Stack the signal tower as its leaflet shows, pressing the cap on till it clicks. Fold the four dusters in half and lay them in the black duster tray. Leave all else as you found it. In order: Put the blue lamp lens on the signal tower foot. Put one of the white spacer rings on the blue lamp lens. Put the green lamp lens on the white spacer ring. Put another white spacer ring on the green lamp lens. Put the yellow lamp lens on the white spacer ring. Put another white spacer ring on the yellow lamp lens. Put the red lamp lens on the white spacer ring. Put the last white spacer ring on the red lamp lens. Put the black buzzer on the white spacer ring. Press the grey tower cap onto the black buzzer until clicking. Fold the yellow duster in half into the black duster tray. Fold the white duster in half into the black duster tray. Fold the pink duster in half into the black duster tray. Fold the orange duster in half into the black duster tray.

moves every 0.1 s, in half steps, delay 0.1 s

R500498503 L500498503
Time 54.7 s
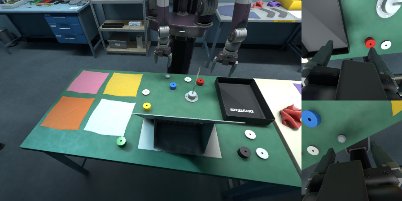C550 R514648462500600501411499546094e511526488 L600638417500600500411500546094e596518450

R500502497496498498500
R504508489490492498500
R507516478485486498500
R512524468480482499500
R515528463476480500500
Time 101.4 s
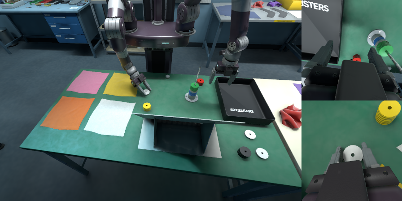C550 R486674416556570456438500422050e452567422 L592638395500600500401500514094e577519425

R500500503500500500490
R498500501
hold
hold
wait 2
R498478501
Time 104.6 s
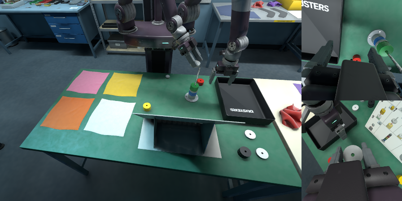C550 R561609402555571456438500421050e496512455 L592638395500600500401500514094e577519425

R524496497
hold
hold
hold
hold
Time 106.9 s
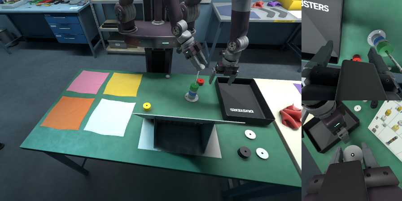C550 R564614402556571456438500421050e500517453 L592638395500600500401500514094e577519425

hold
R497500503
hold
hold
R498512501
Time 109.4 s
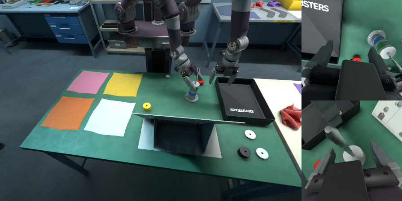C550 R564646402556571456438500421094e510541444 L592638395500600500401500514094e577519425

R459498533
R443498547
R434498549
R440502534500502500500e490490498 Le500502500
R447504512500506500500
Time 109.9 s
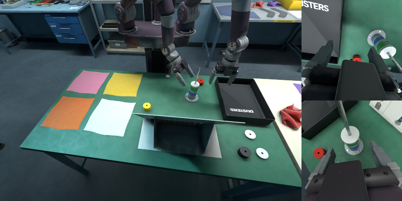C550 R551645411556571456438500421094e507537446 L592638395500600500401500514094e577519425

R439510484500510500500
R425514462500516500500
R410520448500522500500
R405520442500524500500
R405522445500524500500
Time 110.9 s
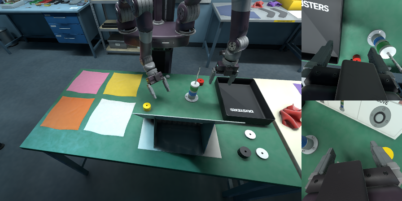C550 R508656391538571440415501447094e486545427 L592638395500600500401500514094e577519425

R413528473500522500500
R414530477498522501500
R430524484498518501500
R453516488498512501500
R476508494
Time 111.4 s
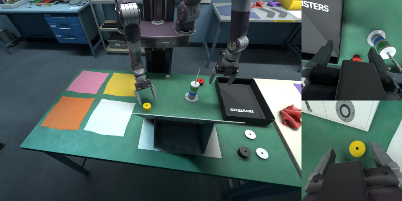C550 R486664385526570434407500463094e471554420 L592638395500600500401500514094e577519425

R493500501500502500500
hold
hold
R499508496 Le495504507
R502520490
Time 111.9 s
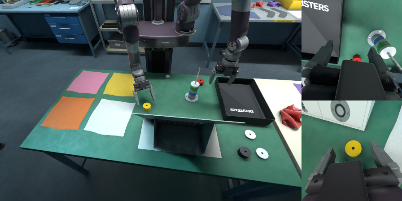C550 R486664384526571434407500464094e471554420 L592638395500600500401500514094e577519425

R504528486
R504532483
R504530486
R502520490
R500508497
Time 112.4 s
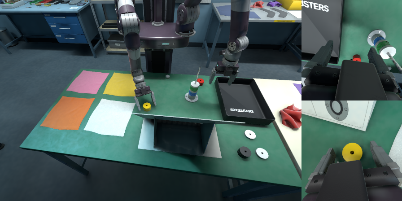C550 R487673380526571434407500464094e472562419 L592638395500600500401500514094e576519426

hold
hold
R498498501500500500460
R498498501500500500460
R498498501500500500460
R498498504500500500460
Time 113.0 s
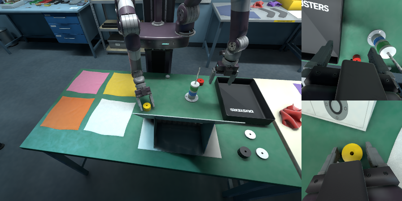C550 R487673380526571434407500464055e472563418 L592638395500600500401500514094e576519426

R498498504500500500490
R498498501500500500490
R498498501500500500490
hold
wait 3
R498478501
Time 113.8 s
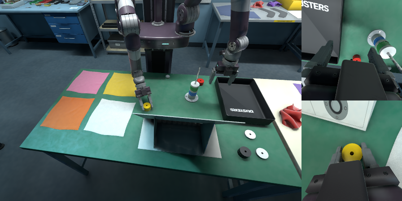C550 R487673380526571434407500464048e472563418 L592638395500600500401500514094e576519426

R498454501
R498432501
R503418503
R511410504499498498500
R520408504499496498500
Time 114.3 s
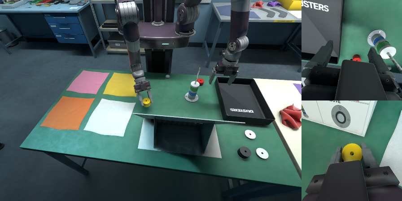C550 R487660380526571434407500464048e471550421 L592638395500600501401500514094e576519426

R529406506500494500500
R539404511500492500500
R547404515500490500500
R551408516500488500500
R557414519500486500500
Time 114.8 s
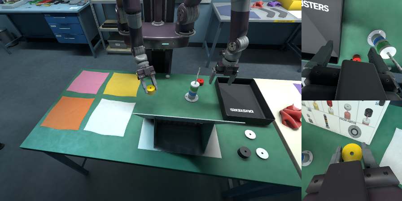C550 R496635382529571435409500459048e474526433 L592638395500600501401500514094e576519426

R561422521500486500500
R562434523500486497500
R561444524500486497500
R561458524500484500500
R561470524500484500500
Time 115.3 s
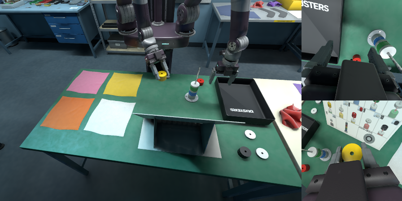C550 R512616387537570439415500448048e477511447 L592638395500600501401500514094e576519426

R565478523499486498500
R569482522500486497500
R577484521502484499500
R582486521500482500500
R589488523500482500500
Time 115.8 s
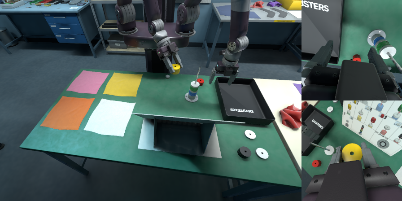C550 R530610393545571445422500437048e483509452 L592638395500600500401500514094e576519426

R595488526499482498500
R599490531499480498500
R598492534502480499500
R582494530502484499500
R556496525499488498500
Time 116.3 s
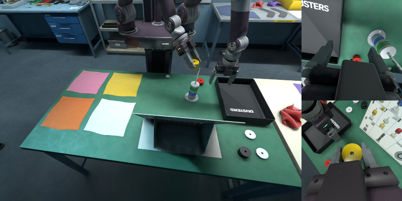C550 R556608399553571453434500425048e493512455 L592638395500600500401500514094e576519426

R529496515
hold
hold
hold
R500500503
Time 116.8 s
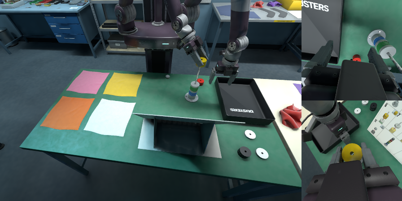C550 R564608402556570456438500421048e496513455 L592638395500600500401500514094e576519426

R500502503
R498504501
R498506501
R497508503
R497508503
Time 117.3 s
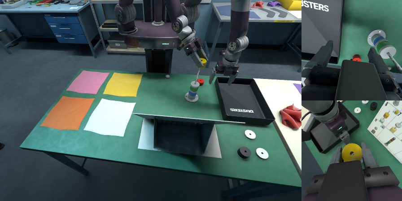C550 R564610402556570456438500421048e497515455 L592638395500600500401500514094e576519426

R497508503
R498510501
R500512503
R498512504
R497512503
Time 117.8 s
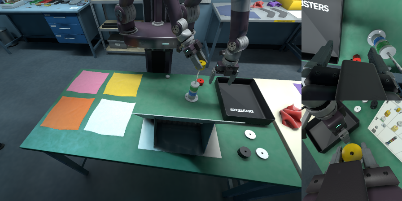C550 R564613402556570456438500421048e498516454 L592638395500600500401500514094e576519426

R497514503
R497518503
R498520501
R498522501
R497520503
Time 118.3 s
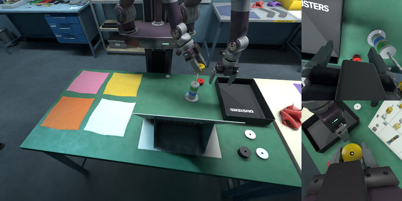C550 R564618402556570456438500421048e500519452 L592638395500600500401500514094e576519426

R498512504
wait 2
R497498503
R497500503
R497510503
R498522501
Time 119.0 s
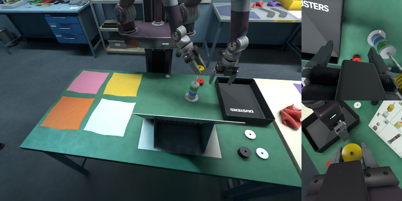C550 R564621402556570456438500421048e502522451 L592638395500600500401500514094e576519426

R498534501
R498540501
R498546504
R498546504
R497548503
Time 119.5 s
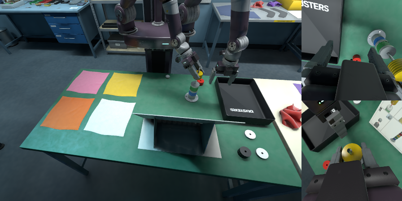C550 R564632402556571456438500422048e506531448 L592638395500600500401500514094e576519426

R498546501
R498534501
R497522503
R498510504
hold
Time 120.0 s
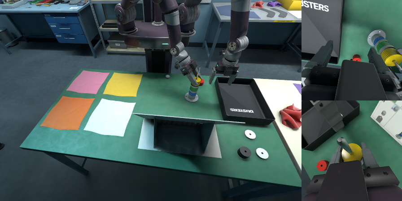C550 R564642402556570456438500421048e509538446 L592638395500600500401500514094e576519426

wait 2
R498498501
R498498501500500500540
R498498501500500500540
R497498503500500500540
R497498503500500500510
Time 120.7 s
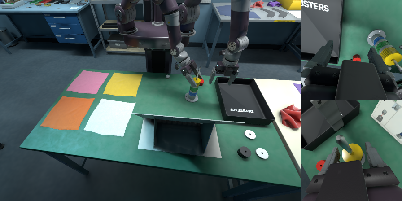C550 R564642402556571456438500421084e509538446 L592638395500600500401500514094e576519426

hold
hold
Re508498493 Le500500500
hold
hold
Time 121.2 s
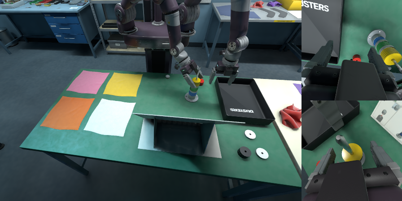C550 R564642402555571456438500421094e509537445 L592638395500600500401500514094e576519426

hold
hold
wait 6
R488498511
R474498522
R459496533
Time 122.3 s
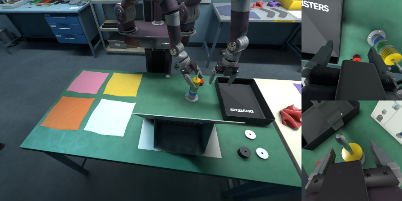C550 R562642403555571456438500421094e509536445 L592638395500600500401500514094e576519426

R446496542
R448494540
R459496533
R475498520
R490498506
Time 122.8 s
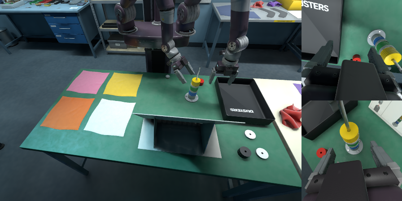C550 R550641413556571456438500421094e506533448 L592638395500600500401500514094e576519426

R493498498
R492498494498500501500
R489500491497500503500
R485500489495500504500
R481500485497500505500
